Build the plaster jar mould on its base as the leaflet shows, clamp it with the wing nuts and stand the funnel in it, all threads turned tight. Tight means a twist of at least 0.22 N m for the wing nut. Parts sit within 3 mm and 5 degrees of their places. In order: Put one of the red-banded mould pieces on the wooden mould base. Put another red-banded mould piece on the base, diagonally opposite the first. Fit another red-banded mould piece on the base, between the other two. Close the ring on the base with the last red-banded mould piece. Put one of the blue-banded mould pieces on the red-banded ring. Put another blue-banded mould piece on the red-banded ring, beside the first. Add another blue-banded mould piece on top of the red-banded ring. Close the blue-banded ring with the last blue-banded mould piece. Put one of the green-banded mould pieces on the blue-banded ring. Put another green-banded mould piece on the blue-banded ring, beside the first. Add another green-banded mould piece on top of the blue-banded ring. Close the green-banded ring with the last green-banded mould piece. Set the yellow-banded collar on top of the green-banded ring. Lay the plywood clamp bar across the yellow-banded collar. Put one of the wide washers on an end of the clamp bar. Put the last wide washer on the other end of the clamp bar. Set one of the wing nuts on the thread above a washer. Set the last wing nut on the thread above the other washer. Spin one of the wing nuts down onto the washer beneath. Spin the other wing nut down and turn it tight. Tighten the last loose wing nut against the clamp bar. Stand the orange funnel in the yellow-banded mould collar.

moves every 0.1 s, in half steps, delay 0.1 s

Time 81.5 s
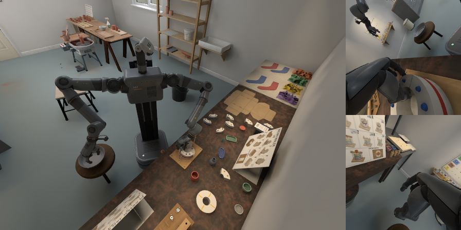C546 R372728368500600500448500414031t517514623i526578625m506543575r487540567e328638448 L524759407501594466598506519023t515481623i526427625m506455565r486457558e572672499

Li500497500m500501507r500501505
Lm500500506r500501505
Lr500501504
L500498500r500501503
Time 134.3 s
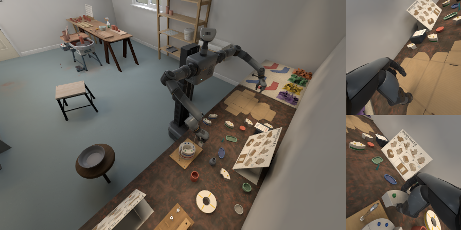C546 R560729407501600500597499474014t516526623i525567625m506545563r486543556e494638476 L749735584499600495470504595031t516486623i526422625m506456575r487460566e676653651

R456532490
R479534495
R494528497
R500514500
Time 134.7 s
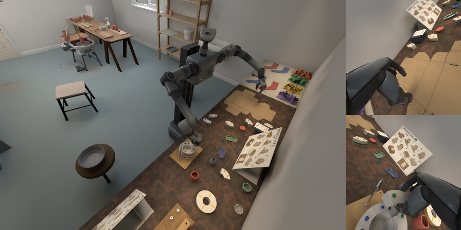C546 R549736405500600501597500474014t516526623i525567625m506545563r486543556e493639475 L749735584499600495470504595031t516486623i526422625m506456575r487460566e676653651

hold
R500500502500502500500
hold
hold
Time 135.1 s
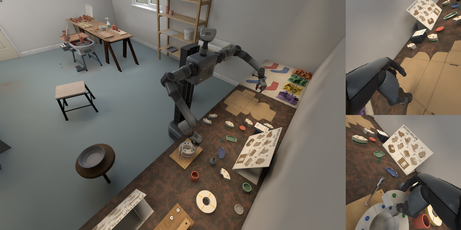C546 R549737405501600501596500474014t516526623i525567625m506545563r486543556e494640475 L749735584499600495470504595031t516486623i526422625m506456575r487460566e676653651

R497500506500494502500
R495504511498488502500
R495514511498490500500e506498497
R497526508498494500500
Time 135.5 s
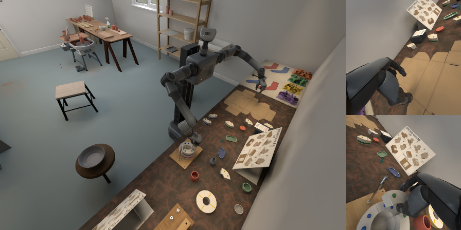C546 R549737406499600500598501478014t516526623i525567625m506545563r486543556e494640475 L749735584499600496470504595031t516486623i526422625m506456575r487460566e676653651

R500536502
R498546500
R497540496
R495528493
